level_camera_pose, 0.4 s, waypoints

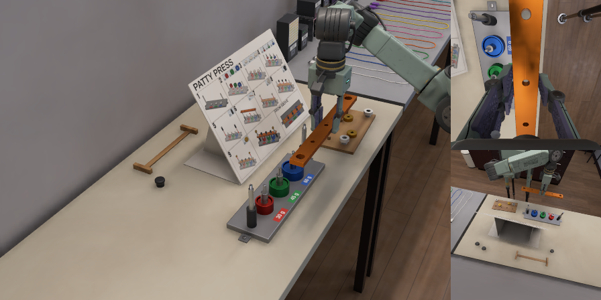R 211 681 1095, 0 100 0, 86 0 -52, 34. Base. Camera 1756, -2 56 83, 100 4 0
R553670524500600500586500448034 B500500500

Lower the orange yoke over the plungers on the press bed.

R541669525500600500586500448000 B499500500
